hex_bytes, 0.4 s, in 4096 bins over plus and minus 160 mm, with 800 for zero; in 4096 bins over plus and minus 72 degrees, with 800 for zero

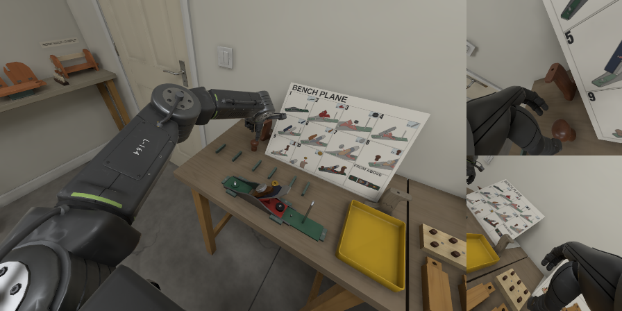R 528 336 65, 11 91 41, 25 -42 87, 52, tips 11 7 104, 18 72 105, 3 72 105, -8 31 50, -17 32 45. L 92 441 619, -1 100 0, 8 0 -100, 48, tips 13 -9 105, 20 -70 105, 5 -69 105, -9 -33 55, -18 -33 50. Base. Camera 1377, 0 67 74, 100 0 0

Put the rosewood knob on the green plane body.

8008008008008008005BC800800800800800800800800800800800800800800800804800975800800800681800800800800800800800800800800800800800800800800800800
